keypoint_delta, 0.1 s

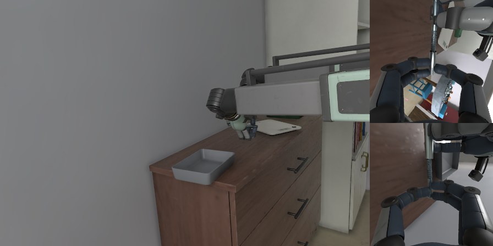R 149 255 1004, -47 64 -61, -39 -77 -51, 1, tips 0 -11 129, 12 7 130, -12 8 130. L 218 256 957, 54 53 65, 34 -85 41, 5, tips 0 13 129, 12 -9 131, -12 -9 131. Camera 348, -2 22 97, 100 9 0

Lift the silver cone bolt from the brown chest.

R500500500498497498502503502t500507496i500493495m500494496 L498500502497504498500496502t500491494i500507496m500506497
